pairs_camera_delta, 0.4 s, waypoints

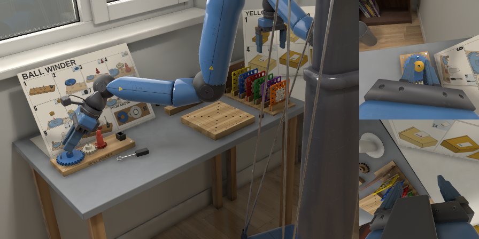R 370 -294 1862, 7 89 45, 94 -21 26, 94. L -350 80 1443, -55 81 19, -31 -41 86, 25. Base. Camera 776, -7 -89 -45

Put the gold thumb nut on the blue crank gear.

R: position x=+0 y=+0 z=+0 rotation rx=+0.1 ry=+0.0 rz=-0.1 | L: position x=+0 y=+6 z=+3 rotation rx=+0.0 ry=+0.1 rz=+0.1 grip=-25 | base forward=+0 left=+0 turn_left=+0.0
